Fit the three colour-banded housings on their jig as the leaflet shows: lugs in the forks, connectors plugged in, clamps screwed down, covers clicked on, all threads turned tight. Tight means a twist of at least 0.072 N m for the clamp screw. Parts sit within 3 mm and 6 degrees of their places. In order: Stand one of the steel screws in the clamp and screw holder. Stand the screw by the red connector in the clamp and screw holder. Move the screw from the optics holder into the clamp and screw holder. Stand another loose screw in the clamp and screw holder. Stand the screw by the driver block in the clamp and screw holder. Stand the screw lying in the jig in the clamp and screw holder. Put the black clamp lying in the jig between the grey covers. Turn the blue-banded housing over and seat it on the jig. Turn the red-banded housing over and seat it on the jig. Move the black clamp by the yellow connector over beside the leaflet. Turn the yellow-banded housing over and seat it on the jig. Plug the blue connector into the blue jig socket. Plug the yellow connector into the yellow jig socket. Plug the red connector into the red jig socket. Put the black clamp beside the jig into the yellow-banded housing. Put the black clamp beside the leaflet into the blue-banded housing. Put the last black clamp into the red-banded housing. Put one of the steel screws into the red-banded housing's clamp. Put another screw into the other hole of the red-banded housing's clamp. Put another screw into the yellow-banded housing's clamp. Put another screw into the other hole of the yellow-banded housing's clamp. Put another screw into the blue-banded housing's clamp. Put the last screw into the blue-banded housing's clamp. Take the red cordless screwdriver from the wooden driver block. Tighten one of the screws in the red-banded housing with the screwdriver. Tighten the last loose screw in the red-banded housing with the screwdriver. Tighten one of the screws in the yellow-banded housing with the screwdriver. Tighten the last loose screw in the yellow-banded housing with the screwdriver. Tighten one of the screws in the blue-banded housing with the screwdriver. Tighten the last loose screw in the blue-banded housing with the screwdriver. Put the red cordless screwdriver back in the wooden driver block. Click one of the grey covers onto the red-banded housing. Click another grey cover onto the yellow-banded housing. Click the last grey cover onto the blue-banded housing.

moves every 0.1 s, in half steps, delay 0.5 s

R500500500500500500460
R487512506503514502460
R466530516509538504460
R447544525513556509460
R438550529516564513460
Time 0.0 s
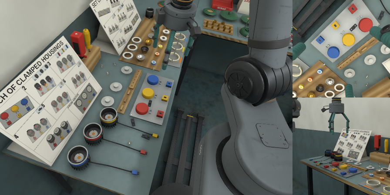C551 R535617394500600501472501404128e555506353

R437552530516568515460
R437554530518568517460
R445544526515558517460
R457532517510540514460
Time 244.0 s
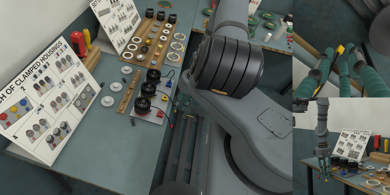C551 R560685388491600500595509469030e567553387

R500504500503500499477
R500502500
R500502500
R499502502
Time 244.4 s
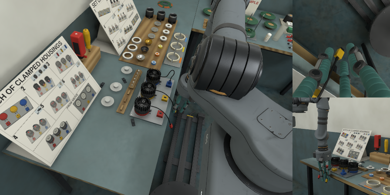C551 R560691388490600500595509469030e566558387

hold
hold
hold
hold
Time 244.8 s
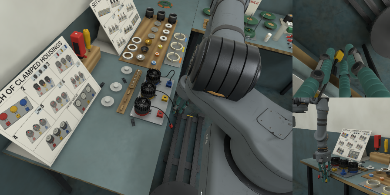C551 R560693388491600501595509469022e566560386

hold
hold
hold
hold
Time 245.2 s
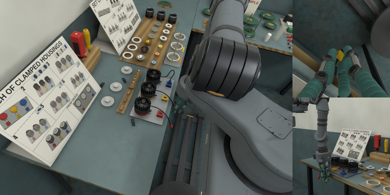C551 R560693388491600501595509469016e566560386

hold
R503472499
R503444499500502500500
R497432498503514502500
R491432499507528504500
R486438500512546508500
R481448500516562508500
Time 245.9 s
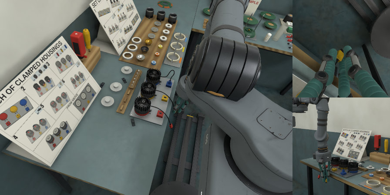C551 R560692388491600501595509469016e566558386

R478460500519568510500e493472467
R477470499519570510500e485486471
R477478502519570510500
R476484503519568508500
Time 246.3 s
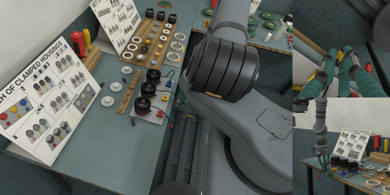C551 R559677388490599507589512455016e566544382

R473488504519568508500
R472492503519568508500
R470496506521568509500
R468504508519566508500
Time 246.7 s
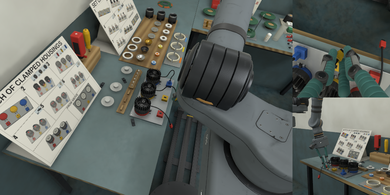C551 R555670388490596524560525424016e564540376

R468518508514550504500
R471530507511532502500
R481522507
R493508503502504501500
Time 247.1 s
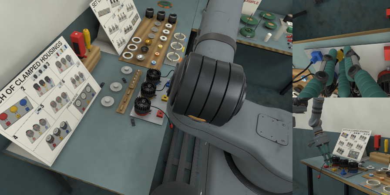C551 R549667389503591542507542409016e547543368

hold
hold
hold
hold
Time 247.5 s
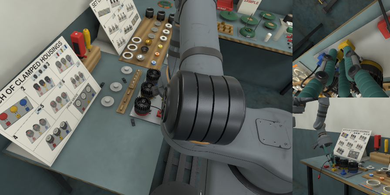C551 R543671391514586549476550417016e532549365

hold
hold
hold
hold
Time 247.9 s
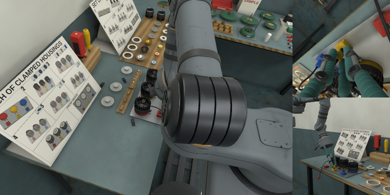C551 R542671391514586549475551417016e532549365

R499502502498500499500
hold
R499502502498498499500
hold
R500502500500500500500
R500506500
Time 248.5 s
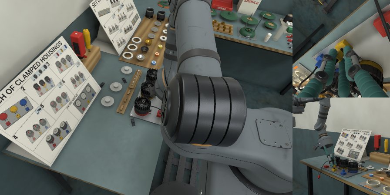C551 R542671391514586548475550417016e532549365

R500508500
R500508500
R500510500
R500514500
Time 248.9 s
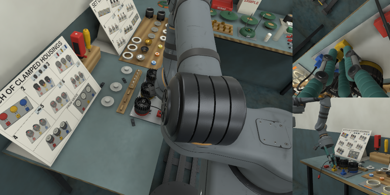C551 R542671391514587548476550417016e532549365

R500516500
R500516500
hold
hold
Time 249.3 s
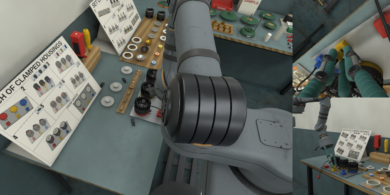C551 R542672391514586548476550417016e532550365

hold
hold
hold
hold
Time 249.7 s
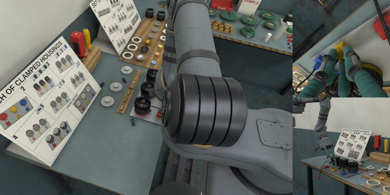C551 R542674391514586549476551417016e531552366

hold
hold
hold
R500506500
R500502500497500501511
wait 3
R499498497
R498486492
R495470485
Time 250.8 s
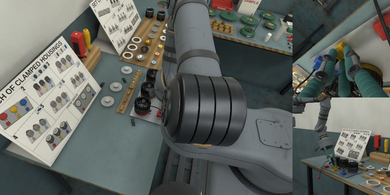C551 R542674391514587548476550417020e532552366

R494462477
R494460477
R496464481
R495470485
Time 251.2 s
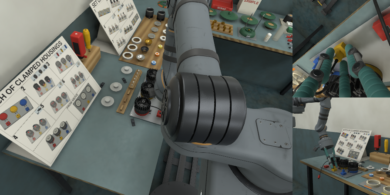C551 R542674391514587547476550416027e532551366

R498484492
R499496497
hold
hold
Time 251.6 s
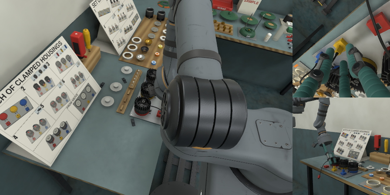C551 R541666387514587548476550416027e530544363

hold
B500501500
B500510500
B500524500
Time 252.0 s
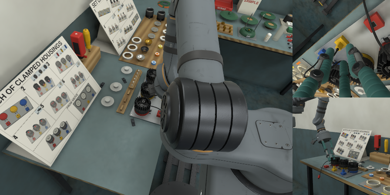C551 R540662385514587547476550416027e530540361

B500538500
B500543500
B500537500
B500522500
hold
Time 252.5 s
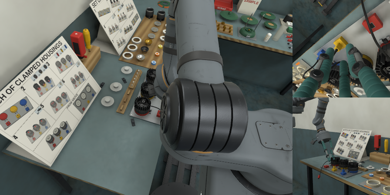C551 R539662381514587547476549416027e529540356

hold
hold
hold
hold
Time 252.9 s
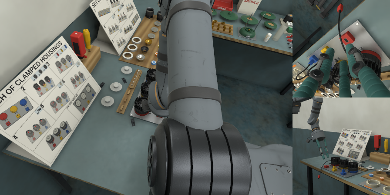C551 R534661365514587548476550417027e524540341

hold
hold
R518486498492510509503
R538476494482518520500
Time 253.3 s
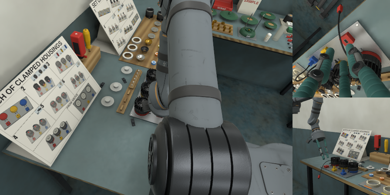C551 R535662366514587547476549416027e524540342

R564486490476524525500e604450509
R580510488472530527500
R566542486470534528500
R541570489466534526500
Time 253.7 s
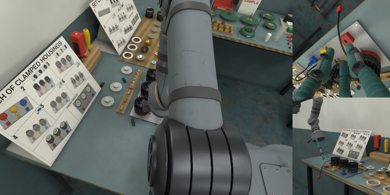C551 R536661366513588545473547416027e526538342

R518588495467532521500
R505590496471530519500
R499576494477524513500
R499554497483518511500
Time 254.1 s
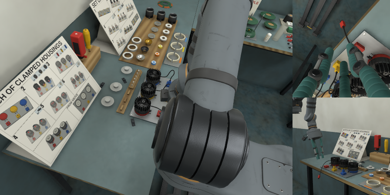C551 R549661363505596529451527417030e543531345

R499528497
R501508498499502502500
R500498500500500500500
hold
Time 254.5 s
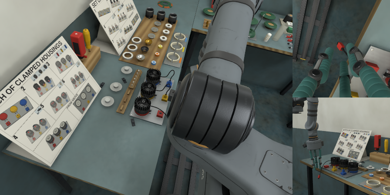C551 R552682362493600504429497429030e558549362

R499500502
R501502503
R502510508501500498500
R505518515504500498500
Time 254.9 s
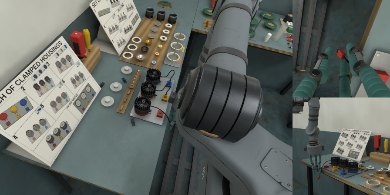C551 R552685362490600500427493432030e561553366

R503522514504500498500
R502522511
R501522506
R501518503
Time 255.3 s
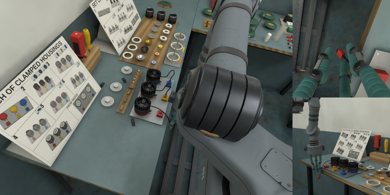C551 R553686363491600500427493432030e560554366

R500510500
R500504500501500498477
R500502500
R500504500500500500500
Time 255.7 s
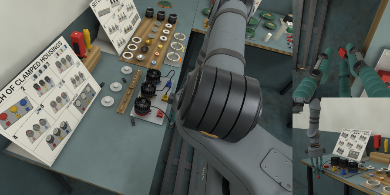C551 R553690365491600502427495432030e560557366

hold
hold
hold
hold
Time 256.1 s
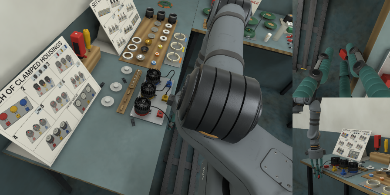C551 R553692365492600502426496432025e559560366

hold
hold
hold
hold
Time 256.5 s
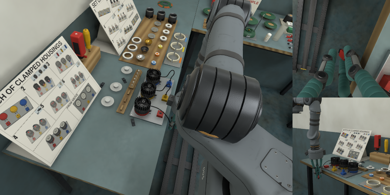C551 R553693365492600502426495432017e560561366

hold
R500472500
R500444500502504501500
R497432498503514502500
R494432498507528504500
R487438498512546508500
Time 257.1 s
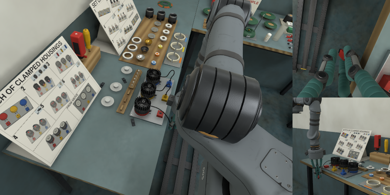C551 R553693365492600502426495432016e560560366

R481448500517562511500
R478460500519568510500
R476468501519570510500
R474478502519570510500
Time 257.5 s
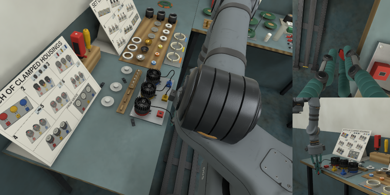C551 R553681365491599505422497438016e560547363

R474484502519570510500
R474488502521568509500
R473490504521568509500
R470496506521570509500
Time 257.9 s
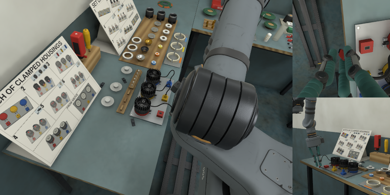C551 R549671365491597522402496478016e558541357

R468504508521568509500
R468518508514550507500
R473530508509530504500
R482522505504514501500
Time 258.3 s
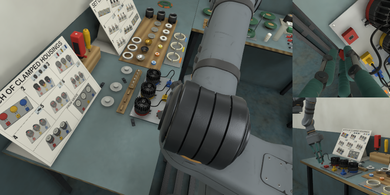C551 R544667366499592539405487529016e546543350

hold
hold
R500500500
hold
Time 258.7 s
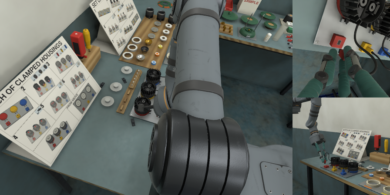C551 R537669367512587548426475563016e527549345

hold
R499502502
R501502503
hold
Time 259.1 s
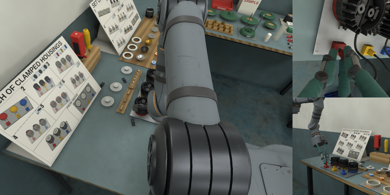C551 R535671368514586549429474565016e525550345

hold
hold
R500500500499500502500
hold
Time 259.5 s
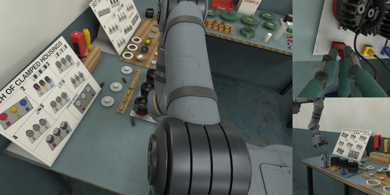C551 R535671368514586549429475565016e525550345

R502502501499500502500
hold
R501502503
R501506503
R499508502
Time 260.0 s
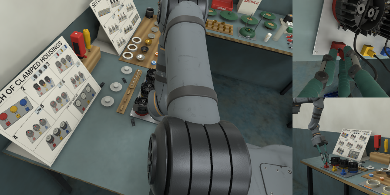C551 R536671368514586549429474565016e525550345

R499508502
R501510503
R501514503
R501516503
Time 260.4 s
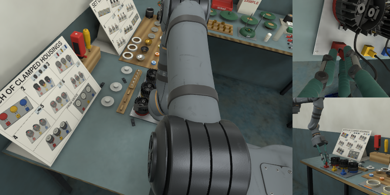C551 R536672368513587548429474566016e526550345

R501516503497500501500
hold
hold
hold
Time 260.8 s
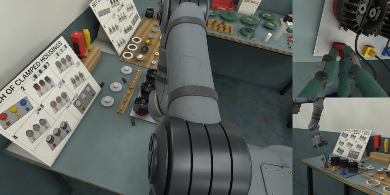C551 R536672368513586549429474565016e526551345

hold
hold
R501504503
R501502503500500500511
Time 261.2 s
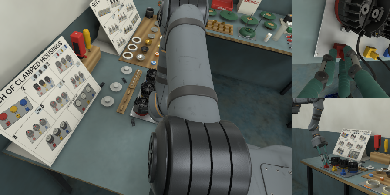C551 R536673368513587548429474565016e526552346

hold
R501500503500500500500
R500500500
R499498497
R497480486
R494458477
R493446471
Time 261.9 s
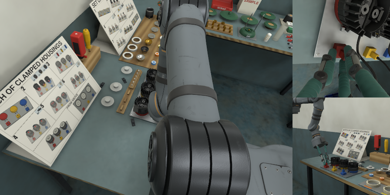C551 R536673369513587548429474565023e526552346

R493444474498496499493
R494444484489474488500
R491450492479450477500e496422466
R475466498476436475500e482434462
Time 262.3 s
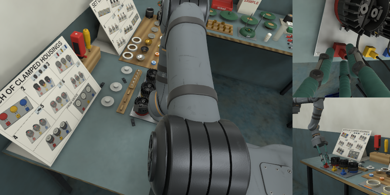C551 R535670367513587548429474565027e525547344

R456480497475432476500
R444492501475432476500
R439500505475432479500
R440504504478432483500
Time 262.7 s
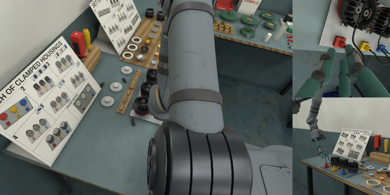C551 R534659362512588546423479560020e525537341

R442506500478432486500
R450512500479430488500
R456520502478428490500
R465528503478428493500
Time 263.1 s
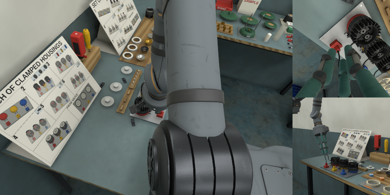C551 R524654362509594533401506511020e515526338

R471534500480428494500
R479540498482428498500
R486546500483430501500
R493546500484436502500
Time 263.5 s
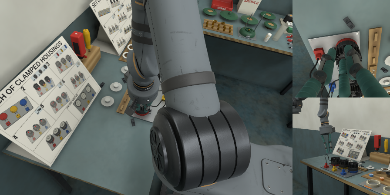C551 R512656362506598521410514459020e508526343

R497542501486446503500
R497526501492468502500
hold
hold
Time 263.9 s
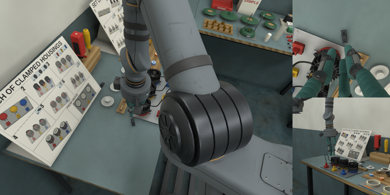C551 R506665362502600508445508417020e506534352

hold
hold
hold
R502514494
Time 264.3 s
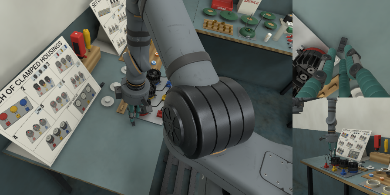C551 R506672362500600500474500403020e507540355

R503528488500502500500
R504532491
R501526498
R500514500
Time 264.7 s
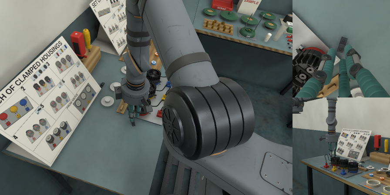C551 R506672362500600501474501403020e507539355

R500504500502500501487
R500502500
R500504500
hold
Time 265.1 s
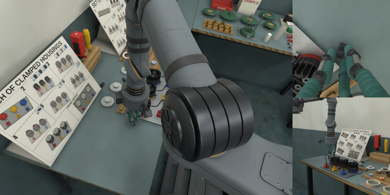C551 R506678360500600501473501404020e507545356

hold
hold
R500502500500500500495
hold
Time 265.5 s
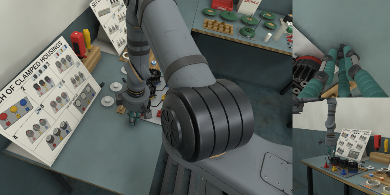C551 R506679360500600501473501404013e507546356

hold
R501502498497500501504
hold
R501502498500500500500
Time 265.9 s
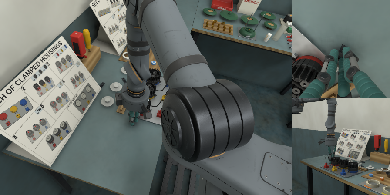C551 R506679360500600501473501404010e507546356

R500502500500500500490
Re495500508
hold
hold
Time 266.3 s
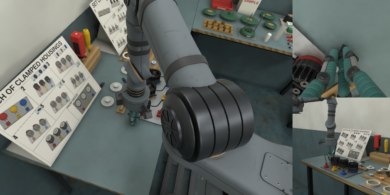C551 R506679360499600501473500404012e507546356

hold
R500480500
R500458500500502500500
R500438500500506500500
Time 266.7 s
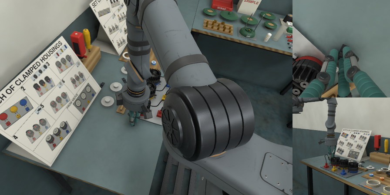C551 R506679360499600501474500404012e507546357

R502428501500512500500
R508424520498518499500
R516430544498522499500e530440484
R528456571497524501500
